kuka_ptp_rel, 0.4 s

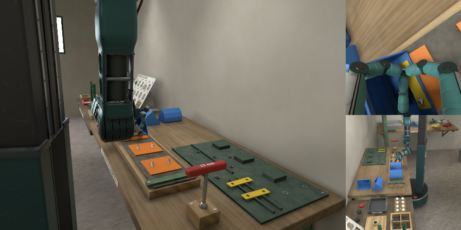R joints -104 -2 97 -74 -67 -102, 158 405 908, 46 39 -80, -61 -51 -60, 10, tips 0 -13 136, 12 7 136, -12 7 136. Torso joints 768. Base. Camera 107 -558 1242, 20 95 -26, 98 -19 4

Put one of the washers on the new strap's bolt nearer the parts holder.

PTP_REL {A1 0.01, A2 0.13, A3 -1.02, A4 -0.37, A5 0.26, A6 0.92}
GRIP(6.3)
